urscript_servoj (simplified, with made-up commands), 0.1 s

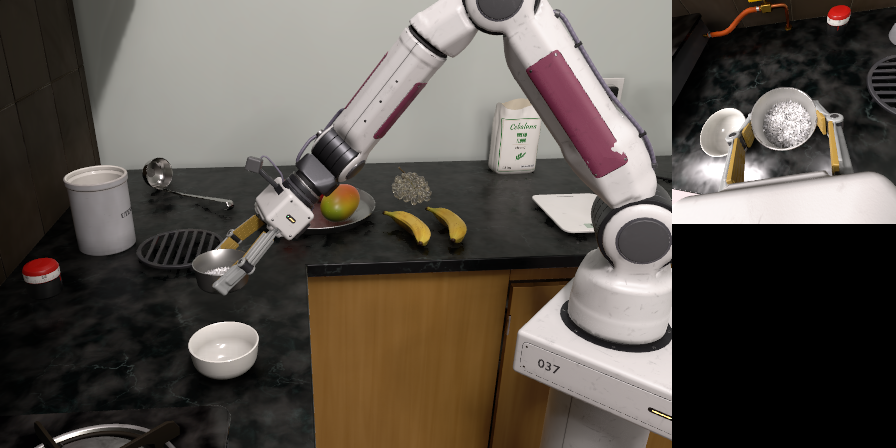R joints 64 30 113 -74 -26 -130, 400 -524 99, 65 -39 -66, -52 -85 -1, 87. Camera 941 208 582, -69 -60 -41, -66 75 0
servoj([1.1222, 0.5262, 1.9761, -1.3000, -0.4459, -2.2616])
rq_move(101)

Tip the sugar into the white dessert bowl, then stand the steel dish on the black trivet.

servoj([1.0626, 0.4840, 1.9497, -1.6220, -0.4286, -1.8455])
rq_move(121)
